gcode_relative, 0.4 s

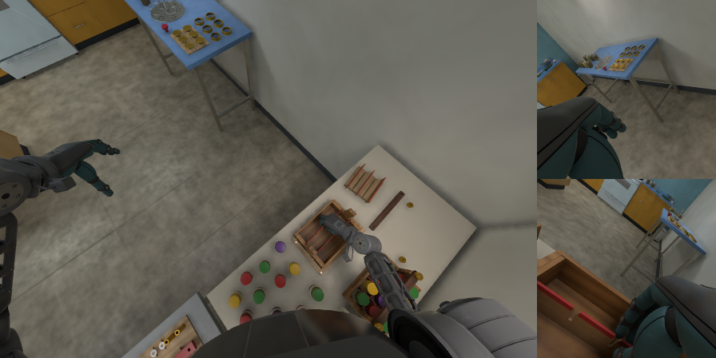R 244 -289 851, 7 1 -100, 87 49 6, 10, tips 15 34 124, 24 59 125, 7 59 125, -10 42 57. L 460 363 1290, 0 0 -100, -100 0 0, 96, tips 15 12 123, 21 -106 124, 4 -106 125, -13 -107 122. Base. Camera 213 -10 1721, 33 -6 -94, -18 -98 0

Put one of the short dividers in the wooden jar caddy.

T1 G91 G1 X0.5 Y-0.5 Z26.7 A0.0 B0.0 C0.0 S11.7
T1 M100 (middle) 0.0 1.1 -0.1
T1 M100 (ring) 0.0 -1.3 5.6
